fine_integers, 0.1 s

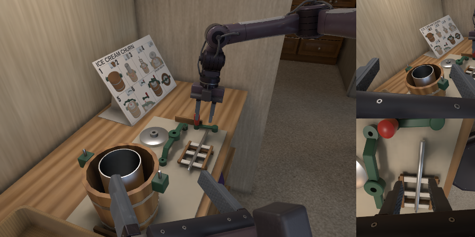R 512 -327 115, 5 22 -98, -99 -14 -8, 38. L 408 209 382, 73 -68 -7, -66 -66 -36, 110. Camera 316 388 615, 32 -76 -56, -93 -37 -2
51164,-32716,11526,-22246,19239,1570,3799,40841,20927,38240,18019,-11309,19429,11000

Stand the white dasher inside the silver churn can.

50698,-34384,9267,-21191,20405,2382,3799,40859,20911,38232,18010,-11304,19440,11000
